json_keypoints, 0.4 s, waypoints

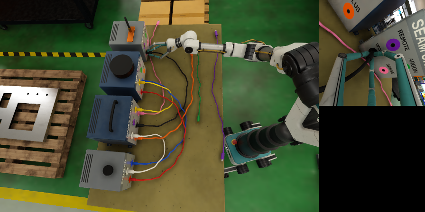R 524 -754 49, 88 -28 -38, -9 -89 45, 13, tips 0 -15 199, 10 7 198, -10 5 197. Base. Camera 541 16 1089, 2 -34 -94, -96 27 -12
{"arm": {"points": [418.4, -720.8, 94.2, 525.9, -739.3, 41.7, 523.1, -768.4, 56.2], "thumb": [0.0, -15.1, 199.0], "index": [10.3, 6.8, 197.5], "middle": [-9.8, 4.8, 197.3]}, "base": [0.0, 0.0, 0.000]}

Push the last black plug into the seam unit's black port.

{"arm": {"points": [416.1, -721.5, 97.7, 523.4, -743.4, 47.0, 521.0, -766.3, 58.5], "thumb": [0.0, -16.1, 199.0], "index": [10.5, 7.0, 196.9], "middle": [-10.6, 5.0, 197.4]}, "base": [0.2, 0.1, 0.000]}
